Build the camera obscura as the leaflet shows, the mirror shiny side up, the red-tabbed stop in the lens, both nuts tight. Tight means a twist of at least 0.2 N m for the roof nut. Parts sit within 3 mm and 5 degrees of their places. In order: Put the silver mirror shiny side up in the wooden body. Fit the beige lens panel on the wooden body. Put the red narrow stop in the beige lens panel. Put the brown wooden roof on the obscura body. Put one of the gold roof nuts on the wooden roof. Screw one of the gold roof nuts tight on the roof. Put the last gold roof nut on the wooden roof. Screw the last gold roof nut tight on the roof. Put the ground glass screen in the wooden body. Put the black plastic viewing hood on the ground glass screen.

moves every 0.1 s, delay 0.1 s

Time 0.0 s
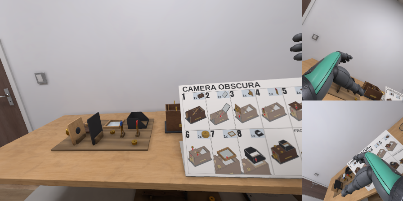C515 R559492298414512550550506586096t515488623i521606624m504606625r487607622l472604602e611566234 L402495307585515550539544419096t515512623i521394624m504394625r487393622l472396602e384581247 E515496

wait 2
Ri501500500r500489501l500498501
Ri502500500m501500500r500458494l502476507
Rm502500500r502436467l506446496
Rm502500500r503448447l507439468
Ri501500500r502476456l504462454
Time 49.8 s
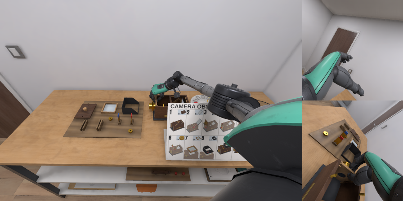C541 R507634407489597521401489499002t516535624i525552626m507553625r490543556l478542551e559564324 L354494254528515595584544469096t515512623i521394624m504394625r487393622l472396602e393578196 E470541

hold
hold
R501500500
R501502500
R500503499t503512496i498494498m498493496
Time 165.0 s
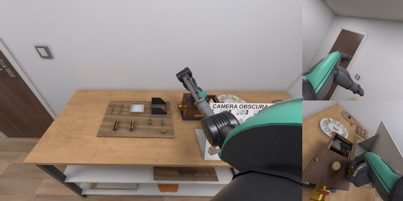C541 R568628393500600500598500482017t515530624i524562625m505561625r490542556l478542551e556583312 L354495254528515595584544469096t515512623i521394624m504394625r487393622l472396602e393578196 E470541

hold
hold
hold
R500500500500500500500
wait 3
R501500499500499500500t501514496m501496498r500501500
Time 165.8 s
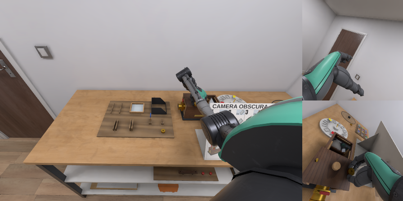C541 R568628393501600500598499481017t515530624i524563625m505562625r490542556l478542551e555583313 L354495254528515595584544469096t515512623i521394624m504394625r487393622l472396602e393578196 E470541

R501500499500493501500t500507498i499497499m500498499
R502501499499485501500t499500500i500501500m499500500r500499500
R502501499500471500500t500499500m500501500r500499500
R502501499500458500500t500499500i500502500m500502500
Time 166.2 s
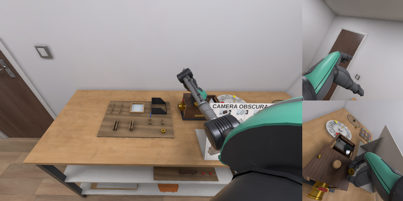C541 R568628393500600500600500497019t515528624i524563625m505562625r490542556l478542551e558585310 L354495254528515595584544469096t515512623i521394624m504394625r487393622l472396602e393578196 E470541

R502500500500451501500t500499500i500502500m500503500
R502500500500449501500t499498500i500504500m500504500e546505468
R501500500500448501500t498497499m500504500
R500500501500448501500
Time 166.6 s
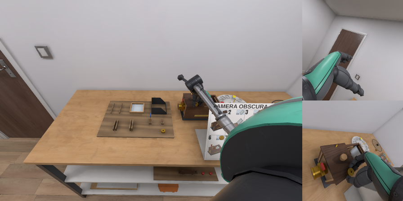C541 R568628393500600500577500564025t516526625i524566625m505566625r490542556l478542551e574590297 L354495254528515595584544469096t515512623i521394624m504394625r487393622l472396602e393578196 E470541

R499500501500449501500t499499500i500502500
R499500501500449501500
R499499501500449501500
R500499501500449502500
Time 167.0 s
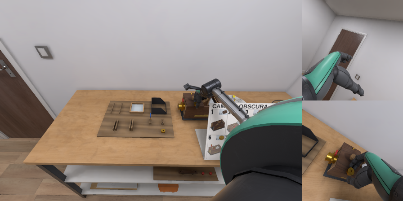C541 R568628393501600499511501599029t514524624i523568625m505567625r490542556l478542551e591585288 L354494254528515595584544469096t515512623i521394624m504394625r487393622l472396602e393578196 E470541

R500499501500450502500
R500499501500452502500m500501500r500500501l500499501
R499499501500451502500
R499499501500450502500r500499502
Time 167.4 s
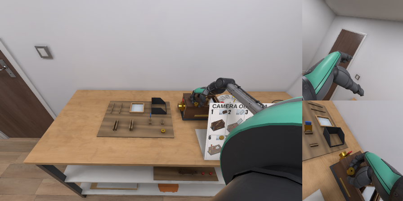C541 R568629393501600499441502581029t514524624i524569625m505568625r490542557l478541551e597575292 L354494254528515595584544469096t515512623i521394624m504394625r487393622l472396602e392578196 E470541

R499499501500452502500r500498503l500500501
R498499501500455502500r500498503l500500501
R498499500500467501500t501501500m501501500r500500506l501499505
R499498499500485501500r500501504l501499504
